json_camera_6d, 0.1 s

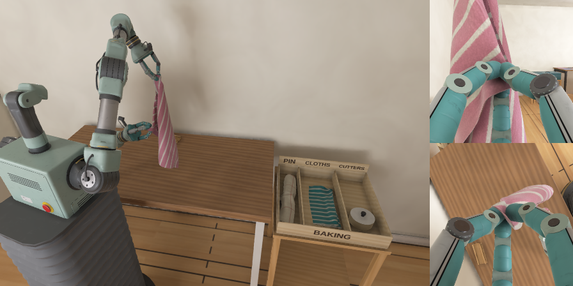R -253 -293 1197, 52 77 38, -82 57 -2, 0, tips 0 -4 148, 10 8 148, -5 5 148. L -318 -75 1302, 84 -25 -48, -48 6 -87, 0, tips 0 4 148, 6 -4 149, -11 -6 149. Base. Camera 1880, -2 -83 -55
{"right": {"position": [-0.253, -0.293, 1.197], "rotation": [0.227, 0.304, -0.925, -0.824, 0.566, -0.016], "gripper": 0.000, "thumb": [0.000, -0.004, 0.148], "index": [0.010, 0.008, 0.148], "middle": [-0.005, 0.005, 0.148]}, "left": {"position": [-0.318, -0.075, 1.302], "rotation": [-0.244, -0.968, 0.067, -0.483, 0.062, -0.874], "gripper": 0.000, "thumb": [0.000, 0.004, 0.148], "index": [0.006, -0.004, 0.149], "middle": [-0.011, -0.006, 0.149]}, "base": [0.000, 0.000, 0.000]}

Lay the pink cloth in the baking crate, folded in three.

{"right": {"position": [-0.253, -0.293, 1.197], "rotation": [0.226, 0.304, -0.925, -0.824, 0.566, -0.016], "gripper": 0.016, "thumb": [0.000, 0.016, 0.137], "index": [-0.012, -0.006, 0.134], "middle": [0.016, -0.009, 0.132]}, "left": {"position": [-0.317, -0.079, 1.308], "rotation": [-0.236, -0.969, 0.070, -0.493, 0.057, -0.868], "gripper": 0.019, "thumb": [0.000, -0.016, 0.136], "index": [-0.019, 0.011, 0.130], "middle": [0.013, 0.008, 0.132]}, "base": [0.000, 0.000, 0.000]}
